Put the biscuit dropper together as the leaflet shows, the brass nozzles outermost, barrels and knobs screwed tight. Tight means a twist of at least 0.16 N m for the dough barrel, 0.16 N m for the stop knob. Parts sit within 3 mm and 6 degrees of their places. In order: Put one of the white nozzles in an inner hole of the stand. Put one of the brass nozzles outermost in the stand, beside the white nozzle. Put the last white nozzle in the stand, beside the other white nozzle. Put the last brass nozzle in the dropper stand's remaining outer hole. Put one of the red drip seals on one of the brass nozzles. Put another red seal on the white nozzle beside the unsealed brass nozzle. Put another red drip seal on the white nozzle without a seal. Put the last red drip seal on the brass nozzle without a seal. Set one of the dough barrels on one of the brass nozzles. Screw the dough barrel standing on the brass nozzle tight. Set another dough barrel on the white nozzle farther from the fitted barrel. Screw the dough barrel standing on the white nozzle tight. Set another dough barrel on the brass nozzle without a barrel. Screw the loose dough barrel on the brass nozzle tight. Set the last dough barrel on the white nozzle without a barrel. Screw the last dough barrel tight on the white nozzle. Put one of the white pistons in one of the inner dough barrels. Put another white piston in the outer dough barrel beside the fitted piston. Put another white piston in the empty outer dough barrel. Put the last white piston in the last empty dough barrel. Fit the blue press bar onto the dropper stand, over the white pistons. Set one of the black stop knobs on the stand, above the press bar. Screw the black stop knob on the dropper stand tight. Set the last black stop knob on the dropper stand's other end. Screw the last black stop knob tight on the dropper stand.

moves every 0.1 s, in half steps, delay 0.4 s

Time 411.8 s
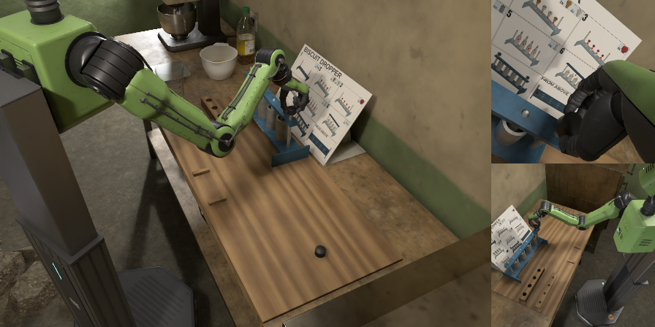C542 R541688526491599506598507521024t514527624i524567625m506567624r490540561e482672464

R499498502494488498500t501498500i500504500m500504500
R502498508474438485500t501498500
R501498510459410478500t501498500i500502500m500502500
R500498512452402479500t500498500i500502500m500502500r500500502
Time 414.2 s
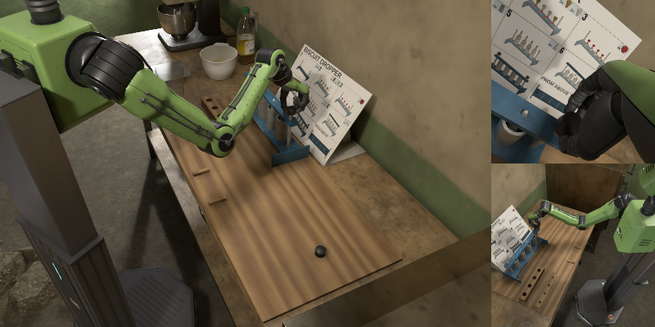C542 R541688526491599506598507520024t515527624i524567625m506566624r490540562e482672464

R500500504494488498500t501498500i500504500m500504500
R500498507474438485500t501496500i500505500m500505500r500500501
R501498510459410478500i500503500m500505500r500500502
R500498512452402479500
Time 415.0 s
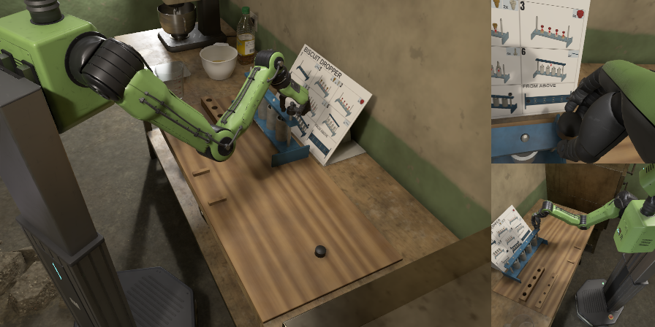C542 R541688525489597520599512497037t514521624i524573626m507573625r490540564e482672463

R486504503459404457500t500505500i500494500m500495500
R486506500461406449500
R488504500470428457500t500505500i500494500m500495500
R494502498485466479500t500504500i500498500m500495500
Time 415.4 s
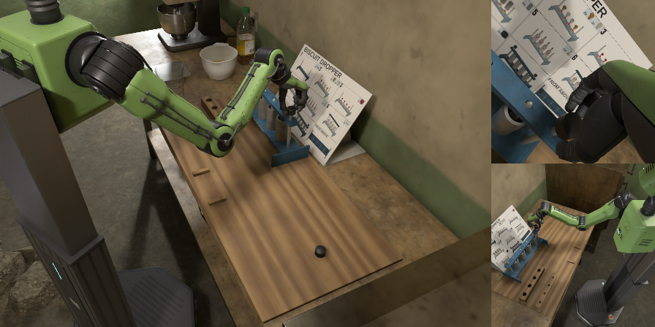C542 R541688526508598481577506563039t515520624i524574626m507574625r490540566e480672467

Rt500501500i500497499m500499500
R500502500500500500500t500507498i499493498m500497498r500500499
R500500500500500500500t501515496i499490497m499493497r500500497
Rt501519494i498489497m499492497
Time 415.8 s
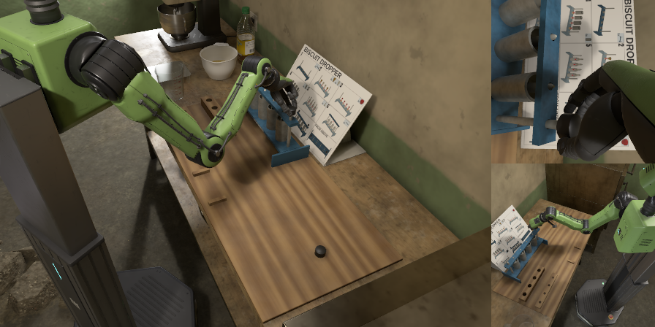C542 R540688526554581475527511596030t515525624i524569626m507569625r490540566e473678462

R503498499507520514500r500500497
R509496501522556536500t501518494i498488497m500492497r500500497
R513494501533584548500t501518495
R513494499539594547500i499488497r500500497
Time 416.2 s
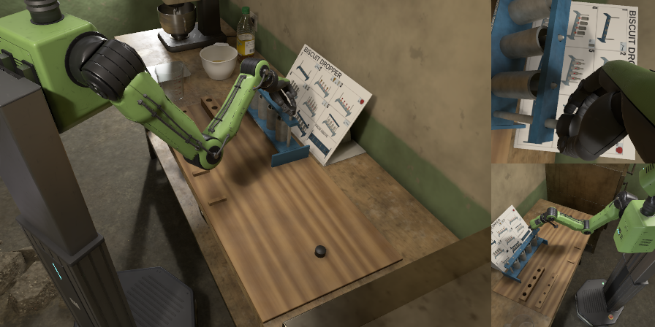C542 R540688526557579476523512596026t516526624i524568625m506567625r490540565e473678461

R510496495543598540500
R508498491546600532500i499490497m500493498r500501497
R506498490549600524500
R503500488551598521500t503515496i499492498m500494499r500501498
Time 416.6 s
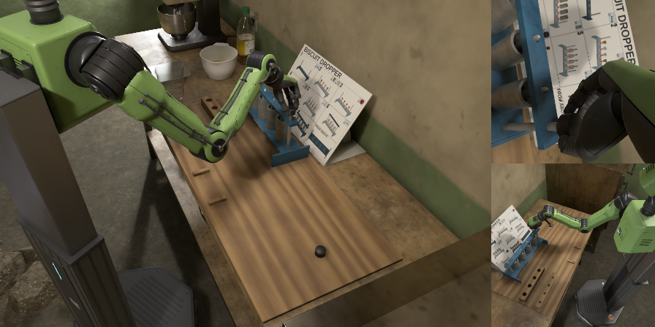C542 R541688526522594474561507579025t515527624i523567625m506567624r490540560e479673467

R500502488551600521500t502508498i499496499m500497499r500500499
R499502490547600523500t500501500i499500500m500499500r500499501
R500502493535578520500t500499500i500501500m500501500
R499502497517540511500t500498500i500503500m500503501
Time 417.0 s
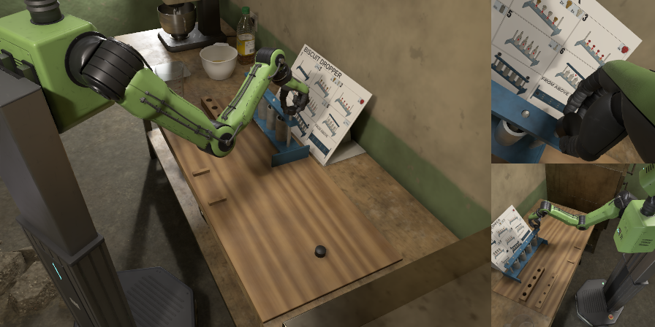C542 R541688526493600500595507529024t514527624i524566625m506567624r490541557e482671466

R499500502494488498500t501498500i500504500m500504500
R500498507474438485500t501496500i500506500m500505500r500500502
R501496510459410478500t501496500r500500505
R500496512452402479500m500502501r500500505
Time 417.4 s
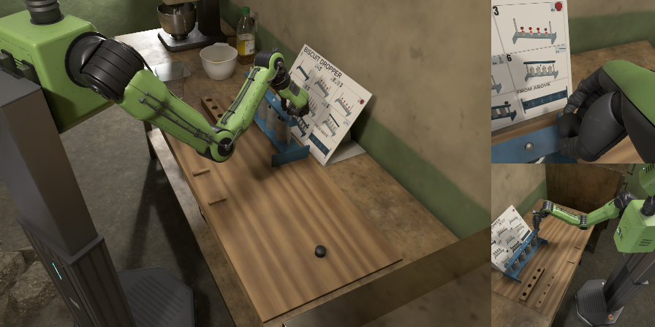C542 R541688525492592539592522467028t513525624i524567625m506567624r490540558e481673462

R497498512450400477500t501499500i499501500r500500505
R494500510451400476500
R492502509452400471500r500500502
R490502505456402465500
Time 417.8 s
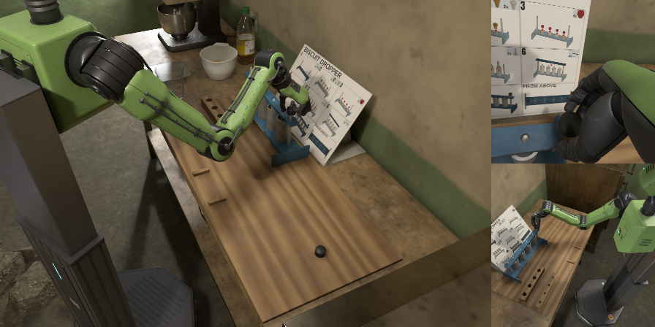C542 R541688525489597520599512497037t514521624i524573626m506573624r490540560e482672463

R486504503459404457500t500505500i500495500m500495500r500500501
R486506500461406449500
R488504500470428457500i500495500m500495500
R493502500485466479500t500504500i500494500m500495500
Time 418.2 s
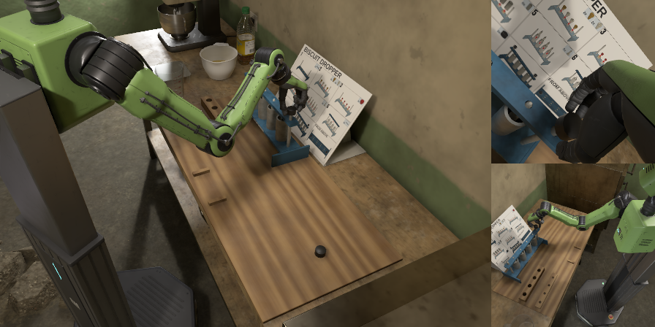C542 R541688526513597478571506570039t515520624i523574626m506574625r490540565e479673467

R502500501505510508500i500499500
R509498501522556536500t500499500i500498499m500499499
R513496499534584551500t501507498i500495498m500497498r500500499
R513494499539594547500t502514496i499491498m500493497r500500497
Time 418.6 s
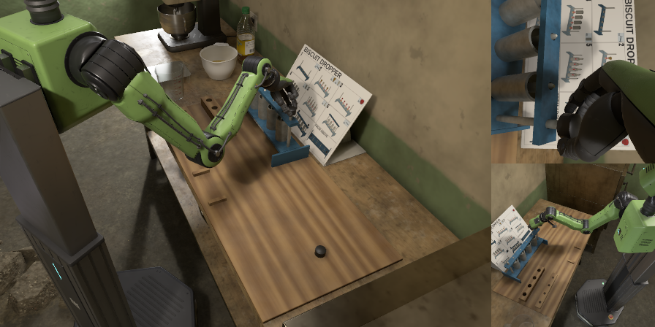C542 R540688526556579476524512596030t515525624i523570626m506569625r490540566e473678462

R510496495543598540500t503520494i499490498m499490497
R508496491546600532500r500500497
R506498490549600524500r500500497
R502500489551600521500
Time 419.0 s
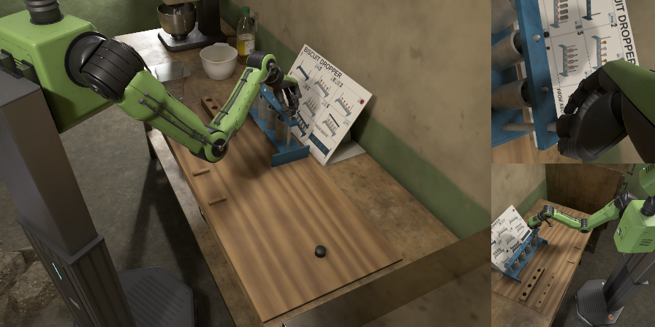C542 R541688526529592473554508584028t514525624i524568625m506567625r490540566e478674466

R500500488551600521500t501510498i499496499m500496499r500500499
R499502490547600523500t499500500i500501500m501500500r500500502
R497502493535578520500t500499500i500502500m500502500
R498500499517540511500t501498499i500503500m500503500
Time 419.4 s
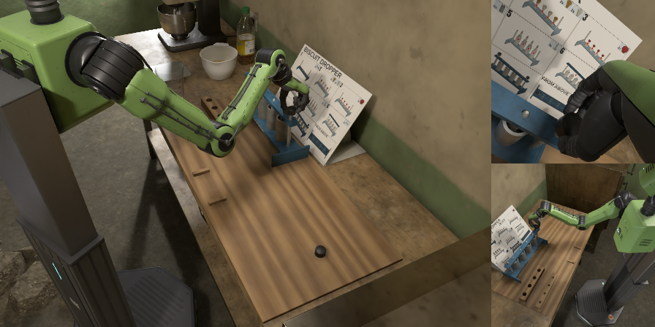C542 R541688526491599506598507521025t515526624i524566625m506566624r490540561e482672464

R501500503494488498500t501497500i500504500m500504500
R501498506472438484500t501497500i500504500m500503500
R501496510459410478500m500503500
R500496512452402479500i500503500r500500502
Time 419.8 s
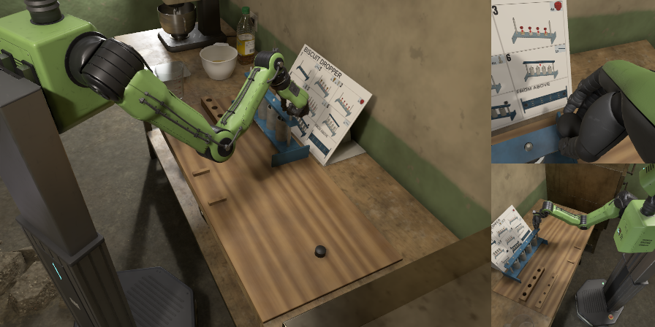C542 R541688525492591540590523464029t514524624i524568625m506568624r490540563e481673463

R497498512450400477500t500499501m500502501
R494502510451400476500r500500502
R492502509452400471500t500499500
R490502505456402465500r500500501
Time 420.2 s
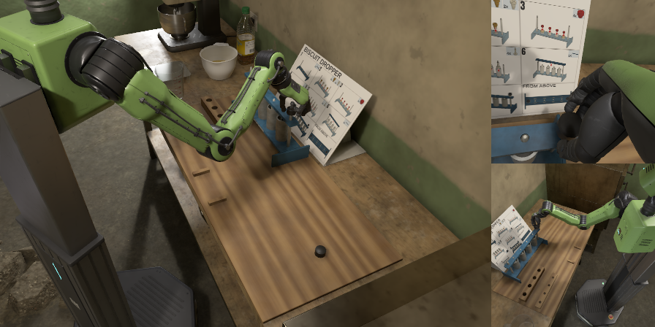C542 R541688526489597520599512497035t515522624i524572625m506572624r490540563e482672463

R486502503459404457500t500506500i499495500m500495500r500500501
R486506500461406449500t500505500
R488504500470428457500i500495500m500495500
R493502500485466479500t500504500i500495500m500495500
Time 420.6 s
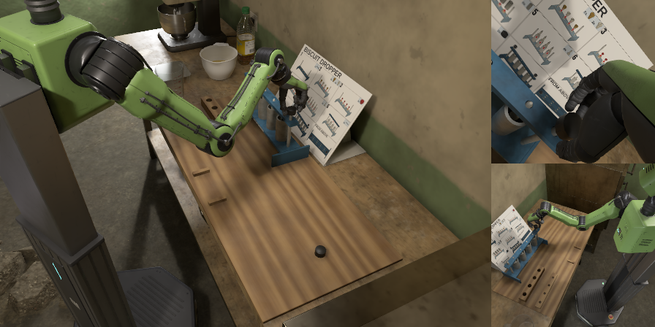C542 R541688526513597478571506570039t515520624i524574625m506574625r490540565e479673467

R502500501505510508500t500504499i500497499m500498499
R509498501522556536500t501511497i499494498m500495498r500500498
R512496500535584549500t502518495i499491498m500493497r500500497
R513496499539594547500t503518495i499491498m500492497r500500497
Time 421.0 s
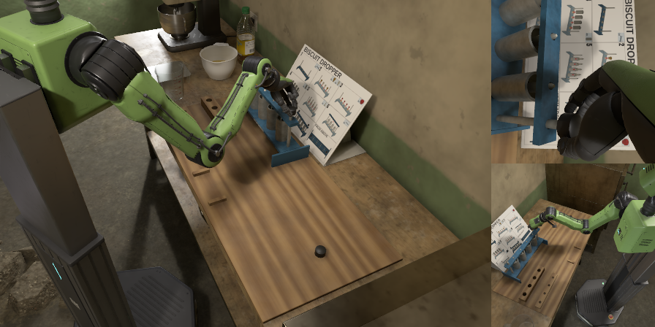C542 R540688526554581475527511596030t515525624i524570626m506569625r490540566e473678462

R510496495543598540500t503519495i499490498m500492498r500500497
R509496494546600532500m500492498r500500497
R505498492548600526500r500500497
R505500489551598521500r500500497
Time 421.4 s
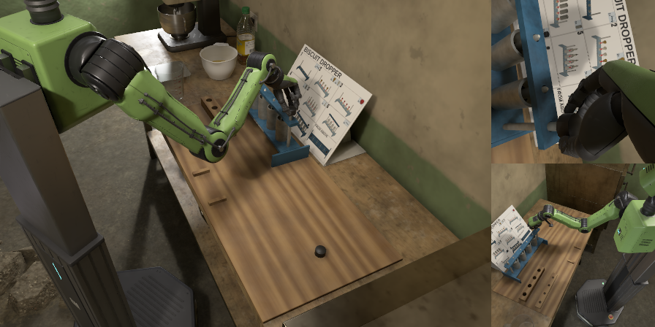C542 R541688526523594475561507579025t514527624i524568625m506567624r490540564e479673467

R502502489551600521500t502509498i499496499m500496499r500500499
R499502490547600523500t500501500i500501500m500500501r500500502
R500502493535578520500t500499500i500502500m500502500
R499502497517540511500t500498500i500503500m500503500
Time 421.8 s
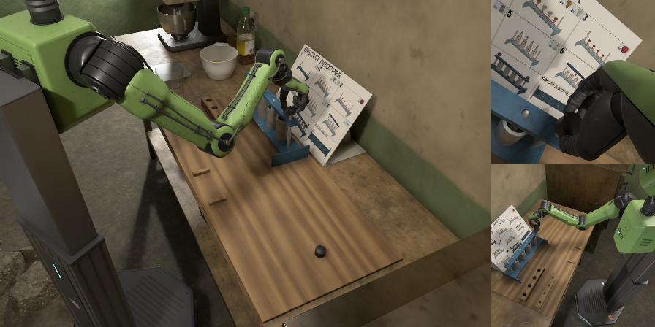C542 R541688526491599506598508521024t514528624i524567625m506567624r490540560e482672464

R499500502494488498500t501498500i500504500m500504500
R500498507474438485500t502496500i500505500m500505501r500500501
R501496510459410478500r500500503
R500498512452402479500i499502500m500502500r500500503
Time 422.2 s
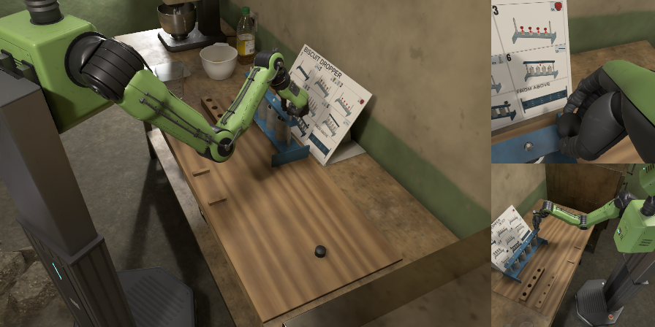C542 R541688525492591540590523464029t513524625i524568626m506568625r490540561e481673462

R497498512450400477500r500500503
R494500513451400476500
R492500509452400471500
R490502505456402465500r500500501
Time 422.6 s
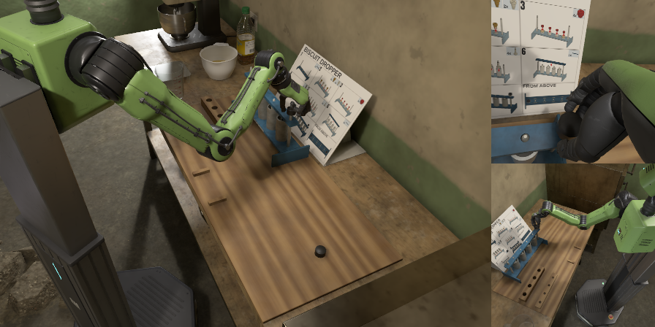C542 R541688525489598515599510506038t515521624i524573626m506573625r490540563e482672464

R487504501459404457500t500506500i500494500m500496500
R486506500461406449500
R488504500470428457500t500505500i500494500m500496500
R493502500485466479500t500504500i500499500m500496500
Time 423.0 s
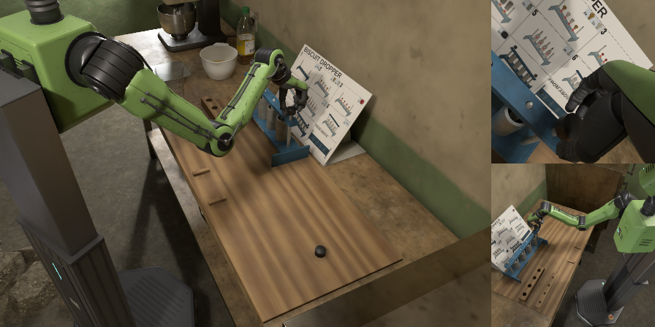C542 R541688526508598481577506563038t515520624i523574626m506574625r490540565e480672467

Rt500499500m500496501
R500502500500498500500t500504499i500495499m500499500
R500502500500500500500t501512497i499492498m500497498r500500498
Rt502520495i499489498m500494497r500500497
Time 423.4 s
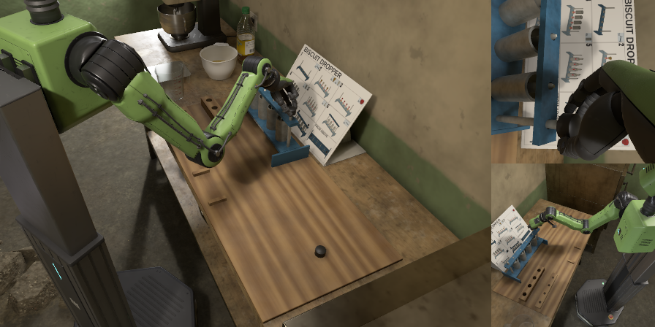C542 R540688526556579476524512596029t515525625i524570626m506569625r490540566e473678462

R503498499507520514500t502520494i499489497m500493497r500500497
R509496501522556536500t501520494i499488497m500493498r500500497
R512496500533584548500r500500497
R513494499539594547500t502518495r500500497
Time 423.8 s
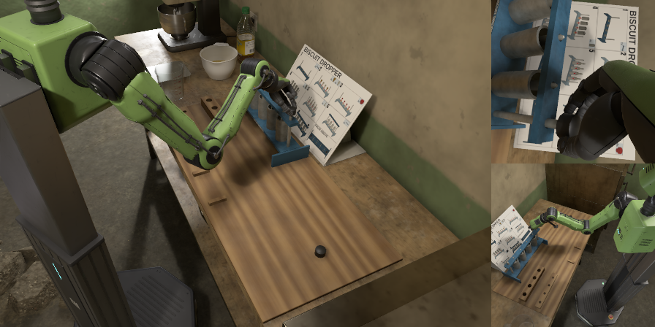C542 R540688526557579476523512596027t515526624i523569626m506567625r490540565e473678461

R510496495543598540500t504517495r500500497
R509496494546600532500
R505498492549600527500t504516496i499491498m499494499r500501497
R504500491551598521500t504511497i499494498m499497499
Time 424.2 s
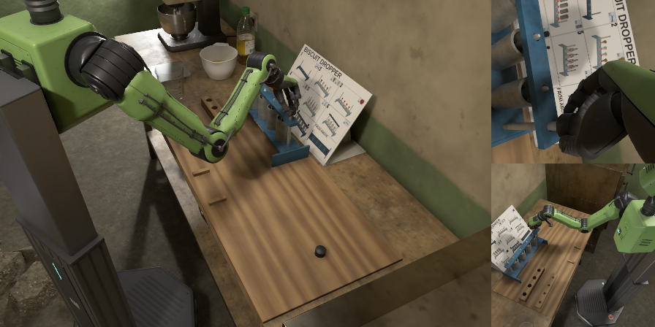C542 R541688526522594474561507579025t513528624i524568626m507567624r490540561e479673467

R502502489549598520500t502505499i499497499m500498500r500500499
R499502490547600523500t500501500i499500500m501500500r500499502
R499502494535580520500t499499500i500501500m501501500
R499502497517540511500t500499500i500503500m500502500
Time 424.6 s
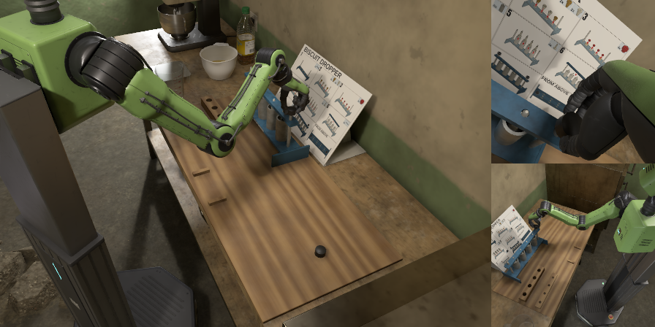C542 R541688526491599506598508520024t514527624i524567626m506567624r490541557e482672464

R501500503495488497500t501498500i500504500m500503500
R500498507475438484500t502495500i500506500m500506500r500500502
R501496510459410478500t502495500i500504500m500506501r500500504
R500498512452402479500t501497500i500502500m500502501r500500505
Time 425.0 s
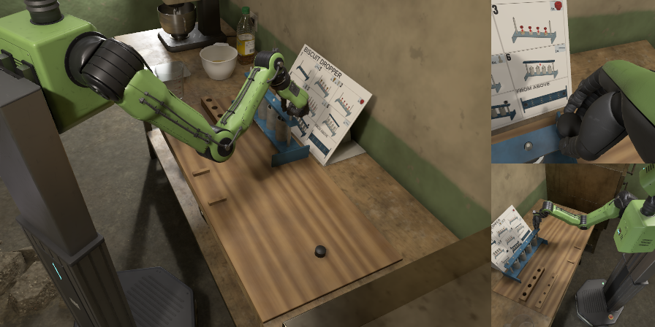C542 R541688525492591540590524464029t512525625i524568626m507569624r490540559e481673463

R497498512449400479500t501499500r500500504
R493500510449400476500r500500503
R492500509453400470500
R490502505456402465500
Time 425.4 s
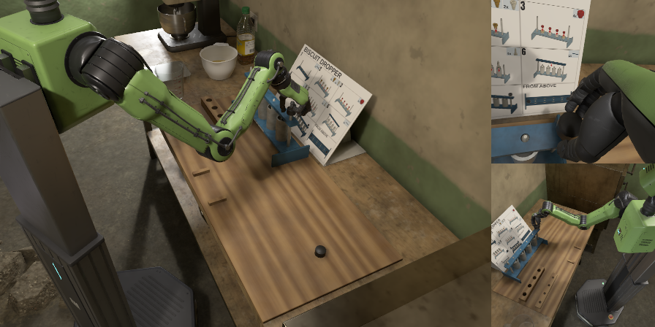C542 R541688526490598515599510506040t514520625i524574626m507575625r490540562e482672464

R486504503459404457500t500506500i500494500m499495500
R486506500461406449500
R488506500470428457500t500505500i500494500m500494500
R493502500485466479500t500505500i500498500m500495500
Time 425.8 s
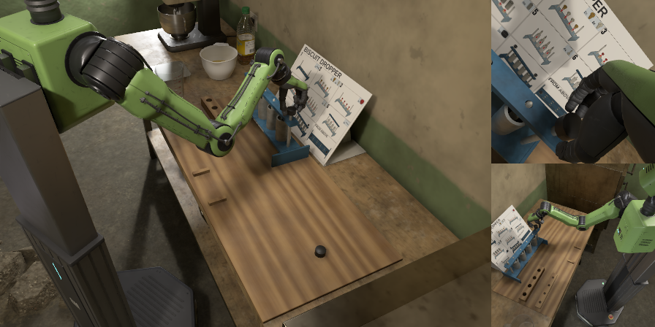C542 R541688526513597478571506570039t515519625i524574626m507574625r490540566e479673466

R502500501505512508500t500504499i500496499m500498499
R509498501522556536500t501511497i499492498m500495498r500501498
R512496500533584548500t502518494i499489497m500492496r500500497
R513496499539594547500t503518495r500500497
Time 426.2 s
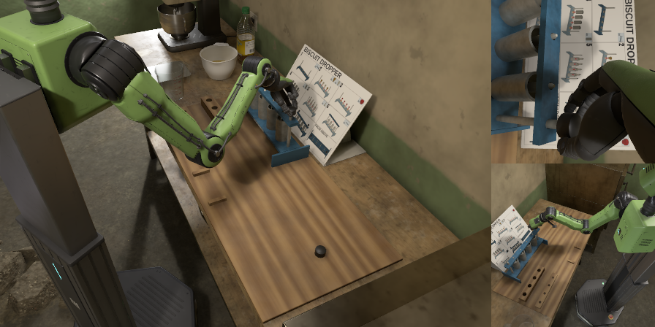C542 R540688526556579476524512596029t515525625i524569626m506568626r490540566e473678462

R510496495543598540500r500500497
R507496493546600532500t504518495r500500497
R505498492549600527500r500500497
R504500491551600521500r500501497
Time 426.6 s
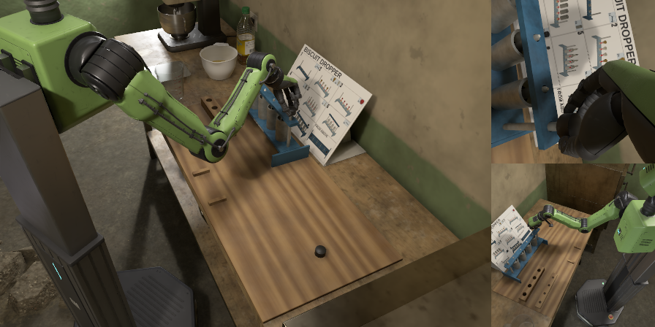C542 R541688526523594475561507579025t514527624i524567625m506567624r490540563e479673467

R502500489551600521500t502509498i499496499m500496499r500500499
R499502490547600523500t500501500i500501500m500500501r500500502
R500502493533578519500t500499500i500502500m500502500
R499502497515538510500t501498500i500503500m500503500
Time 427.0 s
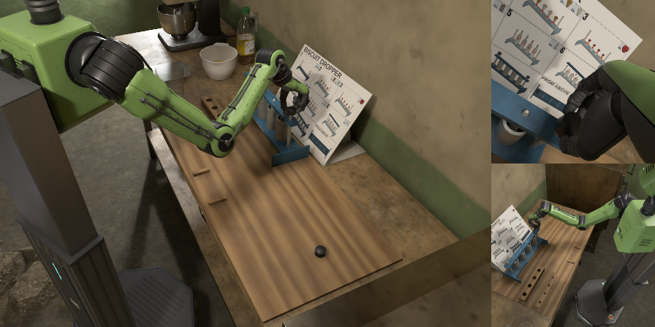C542 R541688526491599506598508520024t514527624i524566625m506567624r490540560e482672464

R501500503495488497500t501497500i500504500m500504500
R500498507475438484500t502496500i500505500m500505501r500500501
R501496510459410478500i499504500r500499503
R500496512452402479500r500499504
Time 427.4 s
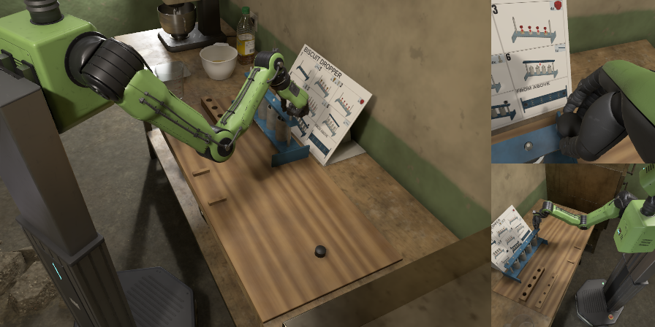C542 R541688525492591540590523464029t512525624i525568625m506568624r490541561e481673463

R497498512449402479500t501499500
R494502510450400477500r500500502
R492502509453400470500
R490502505456402465500
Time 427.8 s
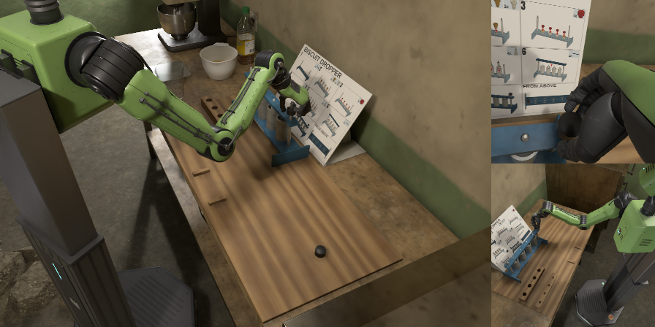C542 R541688526490598515599509506037t514521624i524574625m506573625r490540563e482672464

R487502501459404457500t500505500i500495500m500496500
R486506500461406449500
R488506500470428457500i500495500m500496500
R493502500485466479500t500504500i500495500m500496500
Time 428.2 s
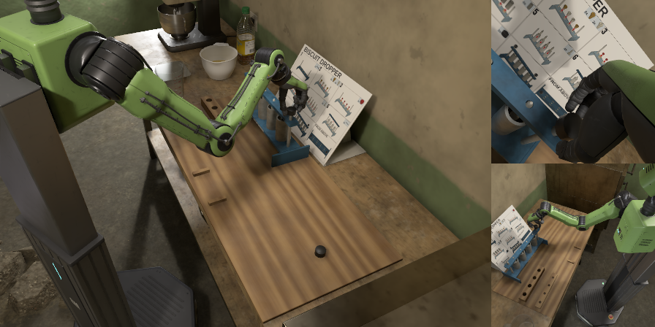C542 R541688526508598481577506563038t515520624i524574625m506573625r490540565e480672467

R502500501505510508500i500499500m500496500
R509498501522556536500i500497499m500499499
R512496500535584549500t501510497i499494498m500497498r500501498
R513494499539594547500t502517495i499490497m500493497r500500497
